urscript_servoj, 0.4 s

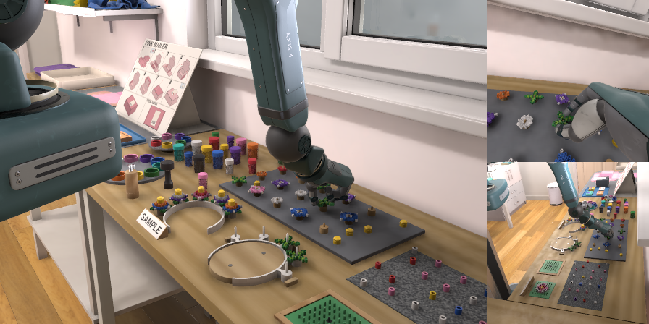R joints 11 68 98 -32 44, 666 -78 784, 35 36 -87, 72 -70 0, 11, tips 15 28 124, 15 65 126, 6 43 72. Torso joints 717. Camera -199 -489 1207, 77 55 -34, 58 -82 -1
servoj([0.1840, 1.1892, 1.7092, -0.5651, 0.7653])
rq_move(226)
set_thumb([0.015, 0.028, 0.124])
set_index([0.015, 0.065, 0.126])
set_middle([0.006, 0.043, 0.072])
set_torso([0.717])

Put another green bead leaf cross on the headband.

servoj([0.1836, 1.1704, 1.7255, -0.5630, 0.7655])
rq_move(230)
set_thumb([0.015, 0.029, 0.124])
set_index([0.015, 0.064, 0.126])
set_middle([0.006, 0.043, 0.073])
